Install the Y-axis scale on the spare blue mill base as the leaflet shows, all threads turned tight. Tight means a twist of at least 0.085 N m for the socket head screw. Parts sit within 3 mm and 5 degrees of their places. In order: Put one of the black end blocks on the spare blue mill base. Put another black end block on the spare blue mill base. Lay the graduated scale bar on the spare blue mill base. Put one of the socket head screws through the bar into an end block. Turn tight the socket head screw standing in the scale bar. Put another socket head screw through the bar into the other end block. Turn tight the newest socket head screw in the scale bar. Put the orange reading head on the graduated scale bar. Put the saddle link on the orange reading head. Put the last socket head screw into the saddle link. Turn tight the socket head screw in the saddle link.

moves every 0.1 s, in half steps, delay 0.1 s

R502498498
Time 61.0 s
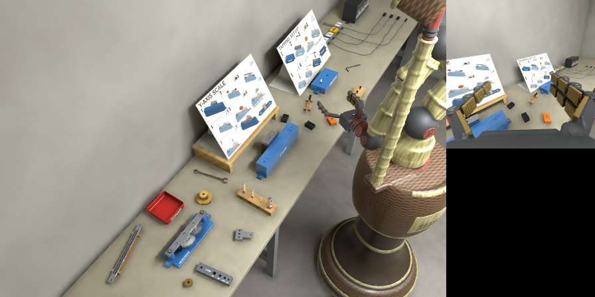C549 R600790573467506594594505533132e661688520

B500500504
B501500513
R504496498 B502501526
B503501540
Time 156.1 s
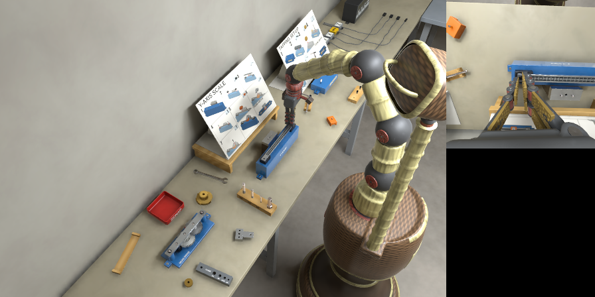C549 R560838589500600500440500420007e608707518

R508498501502622500500
R508498501500622502500
R508498499500624502500
R508498499500624502500
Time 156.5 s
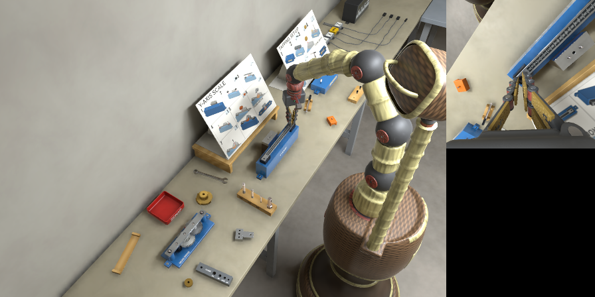C549 R562838590500600500400500492007e608707518

R508498497500622500500
R507498495500622502500
R507498495500624502500
R505498492500624502500
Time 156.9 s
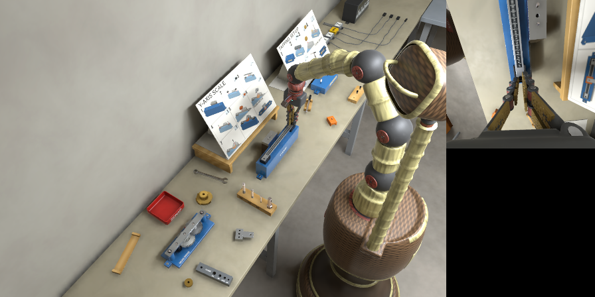C549 R563838589500600500437500577007e609707517

R505498492500624502500
R503498492500624502500
R501498492500624502500
R501498492500616500500
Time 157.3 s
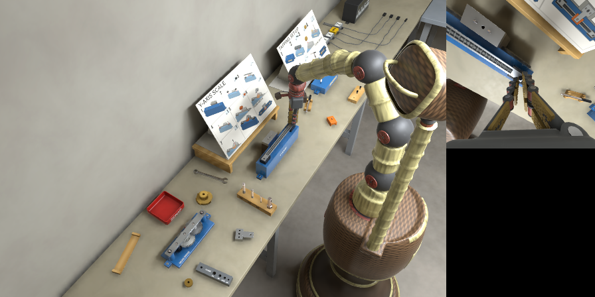C549 R563838588499600500517500599008e610706516

R503498494500578500500
Re491496511
hold
hold
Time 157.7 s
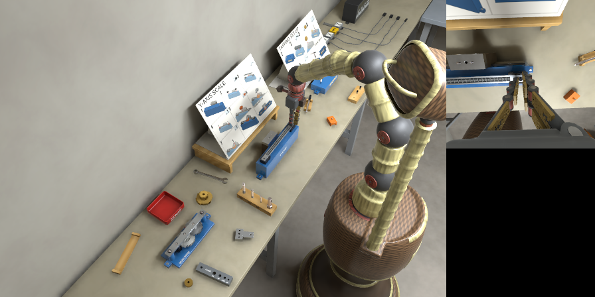C549 R562838588499600501558500582008e610706516

hold
R507496495498500498518
R507494495
hold
hold
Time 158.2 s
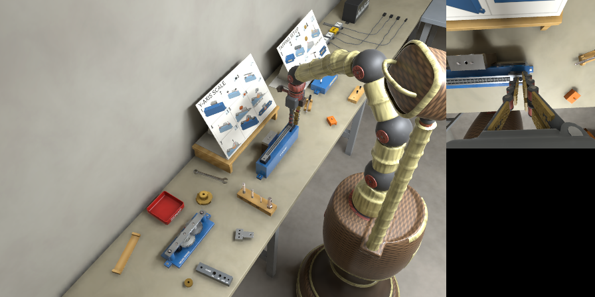C549 R562838588499600500558500581008e610706516

hold
hold
hold
R498498500500500500500
